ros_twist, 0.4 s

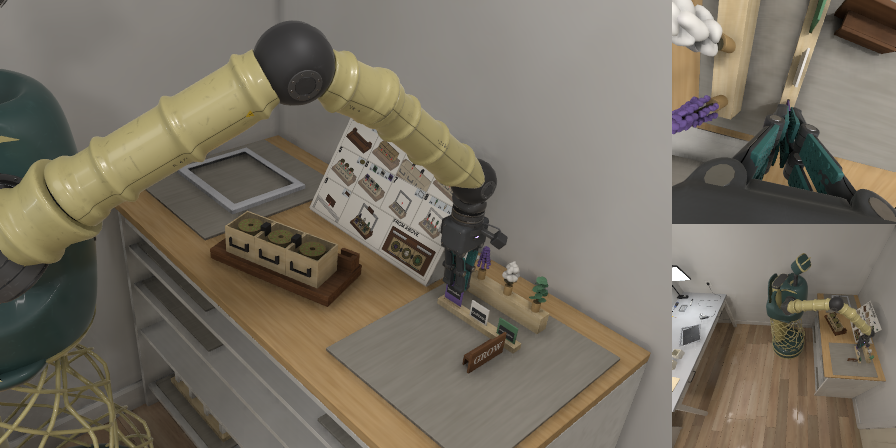R 892 -183 85, 0 1 -100, -93 -38 -1, 2. Base. Camera 260 -1173 915, 29 80 -53, 95 -32 4

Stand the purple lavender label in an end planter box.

twist: {linear: {x: -0.064, y: 0.039, z: 0.180}, angular: {x: 0.02, y: 0.00, z: 0.04}}
gripper: {position: 0.000}
cmd_vel: {linear: {x: 0.000, y: 0.000}, angular: {z: 0.000}}
